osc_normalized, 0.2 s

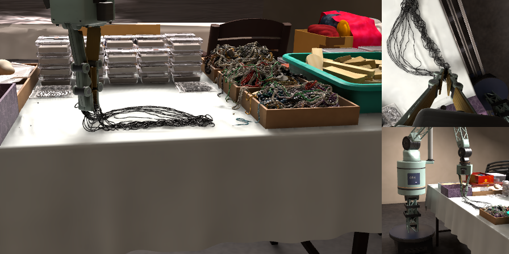R 691 311 793, 0 0 -100, -53 -85 0, 10. Camera 731 -712 1052, 17 94 -31, 98 -17 1

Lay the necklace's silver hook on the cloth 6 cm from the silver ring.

[0.103, -0.061, 0.030, 0.001, -0.008, 0.338, 0.94]
